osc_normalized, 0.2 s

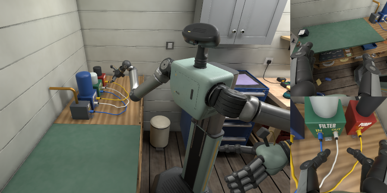R 297 -812 152, 43 -53 -73, -57 -79 23, 43, tips 0 -31 145, 23 100 131, 0 30 146, -23 101 131. L 322 441 399, 70 -51 -50, -64 -75 -14, 126, tips 0 76 145, 23 -74 147, 0 -74 147, -23 -74 147. Base. Camera 704 629 840, -40 -76 -51, -89 46 1

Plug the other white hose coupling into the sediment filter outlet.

[-0.092, 0.080, 0.104, 0.000, 0.000, 0.000, 0.31, 0.000, 0.000, 0.000, 0.000, 0.006, -0.001, 0.000, 0.000, 0.000, 0.000, 0.000, 0.000, 0.004, 0.001, -0.001, 0.000, 0.000, 0.000, -1.00, 0.000, 0.000, 0.000, 0.000, 0.000, 0.000, 0.000, 0.000, 0.000, 0.000, 0.000, 0.000, 0.000, 0.000, 0.000]
